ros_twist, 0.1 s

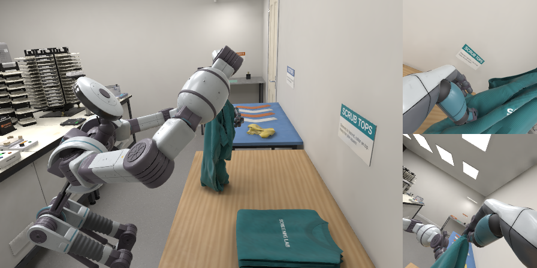R 721 -52 601, 6 71 -70, 7 70 71, 0, tips 18 51 153, 31 61 154, 6 59 153. L 766 -16 361, -21 -94 -26, -98 22 0, 44, tips 21 -26 153, 30 -90 154, 6 -90 154. Base. Camera 553 -1234 763, 6 94 -35, 99 -9 -7

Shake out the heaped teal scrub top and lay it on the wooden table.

right_twist: {linear: {x: 0.000, y: 0.000, z: 0.000}, angular: {x: 0.00, y: 0.00, z: 0.00}}
right_gripper: {position: 0.000}
right_thumb: {thumb_x: 0.000, thumb_y: 0.000, thumb_z: 0.000}
right_index: {index_x: 0.000, index_y: 0.000, index_z: 0.000}
right_middle: {middle_x: 0.000, middle_y: 0.000, middle_z: 0.000}
left_twist: {linear: {x: 0.000, y: 0.000, z: 0.000}, angular: {x: 0.00, y: 0.00, z: 0.00}}
left_gripper: {position: 0.044}
left_thumb: {thumb_x: 0.000, thumb_y: 0.000, thumb_z: 0.000}
left_index: {index_x: 0.000, index_y: 0.000, index_z: 0.000}
left_middle: {middle_x: 0.000, middle_y: 0.000, middle_z: 0.000}
cmd_vel: {linear: {x: 0.000, y: 0.000}, angular: {z: 0.00}}
